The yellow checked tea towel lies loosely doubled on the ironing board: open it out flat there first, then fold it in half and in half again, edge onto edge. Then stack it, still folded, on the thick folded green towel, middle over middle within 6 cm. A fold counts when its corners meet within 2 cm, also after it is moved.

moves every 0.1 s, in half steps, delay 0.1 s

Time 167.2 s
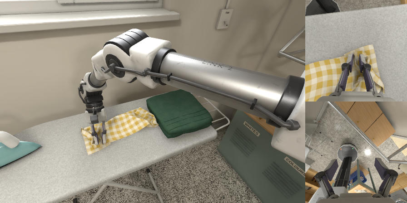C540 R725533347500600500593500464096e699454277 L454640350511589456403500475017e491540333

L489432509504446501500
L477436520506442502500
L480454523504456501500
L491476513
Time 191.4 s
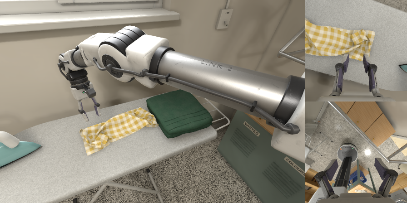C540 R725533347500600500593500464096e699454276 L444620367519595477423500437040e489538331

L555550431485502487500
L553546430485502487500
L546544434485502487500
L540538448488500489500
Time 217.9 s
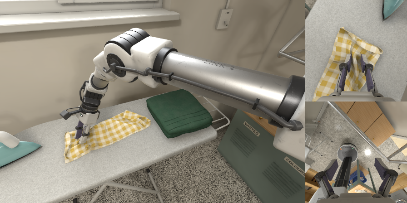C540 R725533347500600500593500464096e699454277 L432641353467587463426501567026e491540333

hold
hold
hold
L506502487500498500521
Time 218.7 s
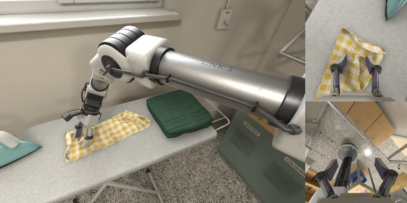C540 R725533347500600500593500464096e699454277 L434642352466587463426500567055e489538331

L505462494515452492500
L501452498521440491500
L500452500522436493500
L492458503524438494500
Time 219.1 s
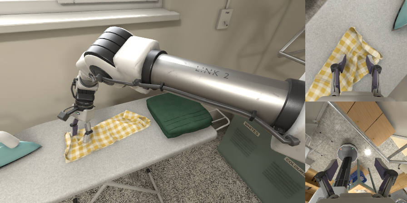C540 R725533347500600500593500464096e699454277 L433635352482592465408498540056e484537324

L485466511525438495500
L477474517528440498500
L472480523530442499500
L469482526533442499500
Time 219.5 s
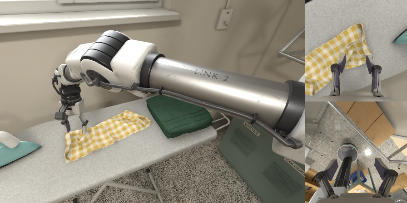C540 R725533347500600500593500464096e699454277 L429630355498598478400497497056e483538322

L469484526533448499500
L483488517523466501500
hold
hold
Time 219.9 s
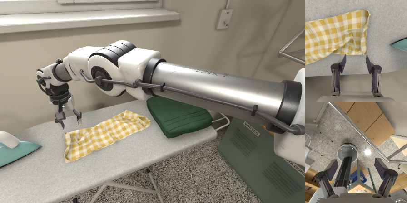C540 R725533347500600500593500464096e699454277 L424628360501600496406500467056e485543324

hold
hold
hold
L514522475496496499460
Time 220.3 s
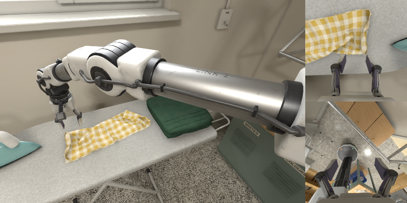C540 R725533347500600500593500464096e699454277 L424628361501600496406500467056e485542324

L524544457493494499460
L524548460493496499463
L517538478496498499500
L508534488
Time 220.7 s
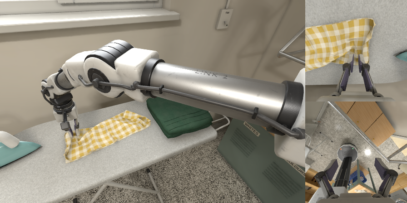C540 R725533347500600500593500464096e699454277 L427636355502600492407499464013e484542322

L507532495
L505520497
L504506495
hold
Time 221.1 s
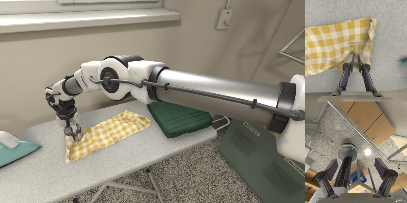C540 R725533347500600500593500464096e699454277 L427641354502600491407499464013e488550327

hold
L503502497500500500500
hold
hold
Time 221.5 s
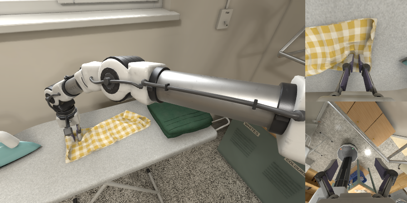C540 R725533347500600500593500464096e699454277 L427641354503600492407499464013e488550327

hold
L491504489506500502537
L479508484512500505500
L479508484
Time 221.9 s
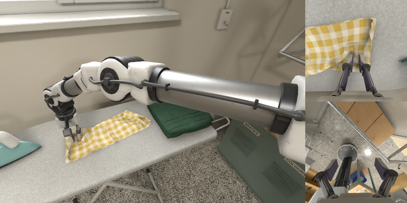C540 R726533347500600500593500464096e699454277 L426642354502600495407500464021e487550327

L492508491503500503500
hold
hold
hold
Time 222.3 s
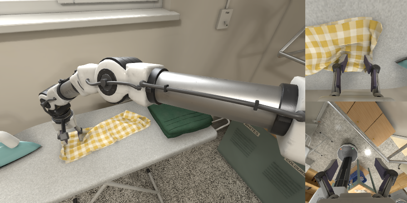C540 R725533347500600500593500464096e699454277 L424642352501600498407500464050e486550325

hold
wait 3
L494506492502500501517
L488510489
L491510492502500501500
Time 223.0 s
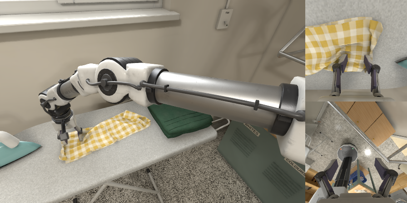C540 R725533347500600500593500464096e699454277 L424642352501600498407500464053e486551325

L498504496
L500504497502500501497
hold
hold
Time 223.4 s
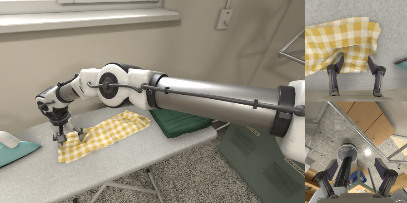C540 R725533347500600500593500464096e699454277 L422643351501600500407501464067e487554324

L500504497499500502500
hold
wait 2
L501470498493500499500
L506440500487498497500
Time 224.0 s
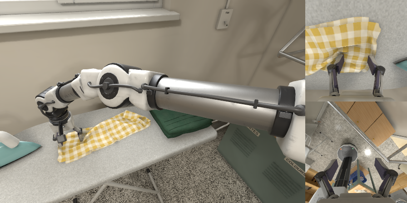C540 R725533347500600500593500464096e699454277 L422643351501600499407501464066e487554324

L519430506486496495500
L532440512488498495500
L540446519488498495500
L547448522487498494500e489470482
